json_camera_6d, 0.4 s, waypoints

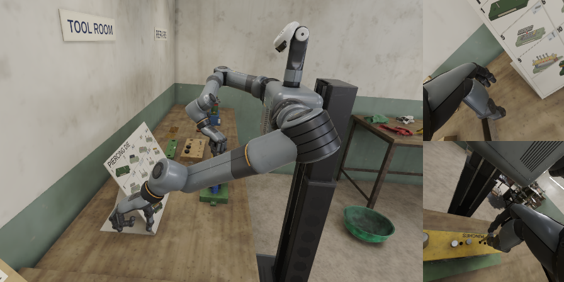R 28 61 1092, 0 94 33, 84 18 -51, 1, tips 16 33 123, 24 57 125, 6 45 63, -14 43 56. L -226 250 726, -6 92 38, 100 8 -3, 65, tips 17 -6 123, 27 -87 125, 6 -87 125, -13 -40 66. Base. Camera 633, 6 -92 -38
{"right": {"position": [0.028, 0.061, 1.092], "rotation": [0.546, -0.279, 0.790, 0.838, 0.183, -0.514], "gripper": 0.001, "thumb": [0.016, 0.033, 0.123], "index": [0.024, 0.057, 0.125], "middle": [0.006, 0.045, 0.063], "ring": [-0.014, 0.043, 0.056]}, "left": {"position": [-0.226, 0.250, 0.726], "rotation": [0.057, -0.373, 0.926, 0.996, 0.081, -0.028], "gripper": 0.065, "thumb": [0.017, -0.006, 0.123], "index": [0.027, -0.087, 0.125], "middle": [0.006, -0.087, 0.125], "ring": [-0.013, -0.040, 0.066]}, "base": [0.000, 0.000, 0.000]}

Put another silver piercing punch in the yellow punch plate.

{"right": {"position": [0.027, 0.064, 1.093], "rotation": [0.544, -0.263, 0.796, 0.839, 0.191, -0.510], "gripper": 0.000, "thumb": [0.019, 0.043, 0.120], "index": [0.023, 0.048, 0.121], "middle": [0.006, 0.045, 0.063], "ring": [-0.013, 0.043, 0.056]}, "left": {"position": [-0.226, 0.249, 0.726], "rotation": [0.057, -0.373, 0.926, 0.996, 0.081, -0.028], "gripper": 0.065, "thumb": [0.017, -0.006, 0.123], "index": [0.027, -0.087, 0.125], "middle": [0.006, -0.088, 0.124], "ring": [-0.013, -0.040, 0.066]}, "base": [0.000, 0.000, 0.000]}
